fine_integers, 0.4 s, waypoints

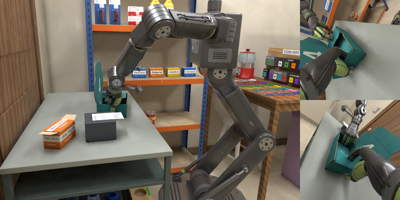R 502 -62 70, 17 27 -95, 14 94 30, 49, tips 14 12 125, 24 76 125, 7 76 126, -10 40 67, -21 39 60. L 498 140 23, 32 -1 -95, 8 100 1, 3, tips 17 -35 125, 24 -54 124, 5 -52 123, -10 -44 55, -22 -41 51. Base. Camera 343 1208 372, -2 -97 -26, -100 2 2
50184,-6234,6985,2432,29500,4377,4863,1432,1230,12470,2418,7594,12539,653,7594,12551,-1008,4007,6654,-2119,3880,6007,49754,14031,2309,1193,28134,10,339,1659,-3488,12495,2352,-5443,12435,476,-5212,12339,-1004,-4390,5528,-2179,-4127,5108,0,0,0

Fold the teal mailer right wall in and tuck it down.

50338,-5971,5726,335,29026,442,4215,1478,1788,12464,2324,7418,12540,665,7519,12551,-1015,4019,6641,-2093,3871,6015,49599,14267,907,1121,28302,-192,25,1875,-6531,11177,2142,-4448,11990,514,-4330,11855,-994,-4255,5644,-2125,-4129,5115,-1,-9,-4
